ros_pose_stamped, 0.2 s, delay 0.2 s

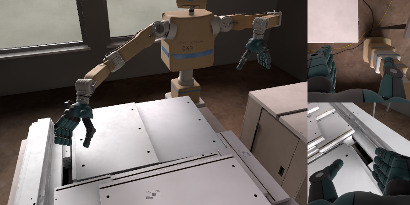R 632 -816 912, 65 -33 -68, -56 -82 -14, 99, tips 0 -64 180, 43 60 184, 14 60 184, -14 60 184, -43 60 184. L 296 335 992, 0 1 -100, 0 -100 -1, 156, tips 0 97 180, 43 -93 183, 14 -93 183, -14 -93 183, -43 -93 183. Camera 1590 -705 1683, -81 23 -54, 28 96 -1
right_pose: {position: {x: 0.6318, y: -0.8163, z: 0.9120}, orientation: {x: 0.868, y: -0.297, z: 0.393, w: 0.053}}
right_gripper: {position: 0.0988}
right_thumb: {thumb_x: 0.0000, thumb_y: -0.0641, thumb_z: 0.1803}
right_index: {index_x: 0.0427, index_y: 0.0604, index_z: 0.1836}
right_middle: {middle_x: 0.0142, middle_y: 0.0604, middle_z: 0.1836}
right_ring: {ring_x: -0.0142, ring_y: 0.0604, ring_z: 0.1836}
right_little: {little_x: -0.0427, little_y: 0.0604, little_z: 0.1836}
left_pose: {position: {x: 0.2963, y: 0.3355, z: 0.9921}, orientation: {x: -1.000, y: 0.000, z: 0.001, w: 0.003}}
left_gripper: {position: 0.1564}
left_thumb: {thumb_x: 0.0000, thumb_y: 0.0966, thumb_z: 0.1802}
left_index: {index_x: 0.0427, index_y: -0.0934, index_z: 0.1834}
left_middle: {middle_x: 0.0142, middle_y: -0.0934, middle_z: 0.1834}
left_ring: {ring_x: -0.0142, ring_y: -0.0934, ring_z: 0.1834}
left_little: {little_x: -0.0427, little_y: -0.0934, little_z: 0.1834}

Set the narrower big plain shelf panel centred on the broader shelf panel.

right_pose: {position: {x: 0.6328, y: -0.8155, z: 0.9017}, orientation: {x: 0.868, y: -0.297, z: 0.394, w: 0.053}}
right_gripper: {position: 0.0986}
right_thumb: {thumb_x: 0.0000, thumb_y: -0.0638, thumb_z: 0.1796}
right_index: {index_x: 0.0427, index_y: 0.0613, index_z: 0.1836}
right_middle: {middle_x: 0.0142, middle_y: 0.0613, middle_z: 0.1836}
right_ring: {ring_x: -0.0142, ring_y: 0.0613, ring_z: 0.1836}
right_little: {little_x: -0.0427, little_y: 0.0613, little_z: 0.1836}
left_pose: {position: {x: 0.2963, y: 0.3354, z: 0.9921}, orientation: {x: -1.000, y: 0.000, z: 0.000, w: 0.002}}
